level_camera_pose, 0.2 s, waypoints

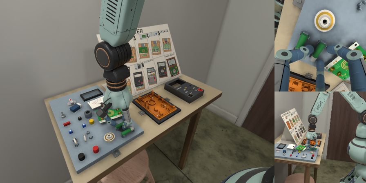R -64 380 377, 0 100 0, -60 0 80, 32, tips 0 -24 146, 21 12 147, -21 12 147. Camera 399, -1 55 83, 100 1 0
R484595344500600500440500580032t500500500i500500500m500500500

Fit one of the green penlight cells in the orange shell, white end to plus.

R484595344500600500440500580021t500505500i495497500m505497500
